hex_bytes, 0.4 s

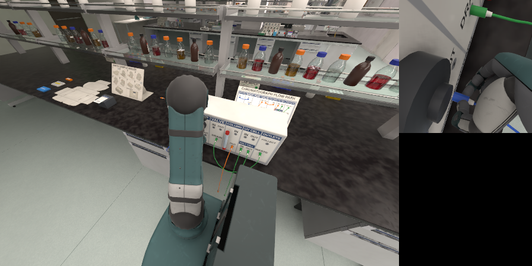R -17 656 611, -38 55 74, 55 78 -30, 0, tips 17 35 106, 18 56 108, 7 44 63. Base. Head -66 46. Camera 1559, 0 72 70, 100 0 0

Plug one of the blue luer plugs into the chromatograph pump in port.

82C7FD820800800800FF0800800800800800800800800800800800800800800
